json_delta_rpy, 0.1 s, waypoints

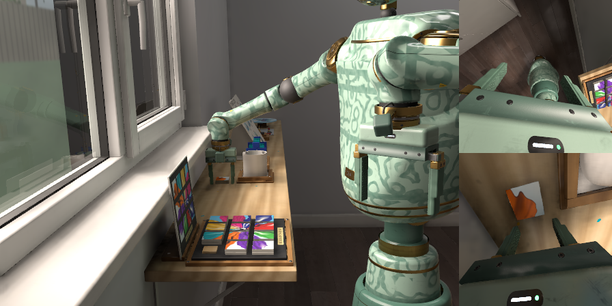R 387 -612 19, 1 2 -100, -97 24 0, 66. L 259 436 240, 0 0 -100, 57 -82 0, 110. Base. Camera 638 1142 480, -16 -97 -20, -98 17 -4

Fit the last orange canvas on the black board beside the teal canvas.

{"right": {"position": {"x": -0.5, "y": -11.0, "z": -0.2}, "rotation": {"roll": 0.2, "pitch": 0.2, "yaw": 0.1}}, "left": {"position": {"x": 0.0, "y": 0.2, "z": -0.1}}, "base": {"forward": 0.2, "left": 0.6, "turn_left": 0.0}}
